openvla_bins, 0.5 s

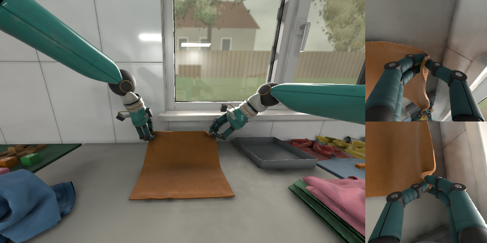R 130 51 508, -58 57 58, 1 -71 71, 0, tips 0 -3 141, 12 5 144, -12 7 145. L -131 54 509, 17 70 70, 0 -71 71, 0, tips 0 5 142, 12 -9 145, -12 -9 145. Base. Head 0 15. Camera 1080, 0 -97 -26

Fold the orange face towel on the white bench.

128 128 121 131 128 128 0 128 128 128 128 128 128 128 128 128 128 128 122 131 128 128 0 128 128 128 128 128 128 128 128 128 128 128 128 128 128
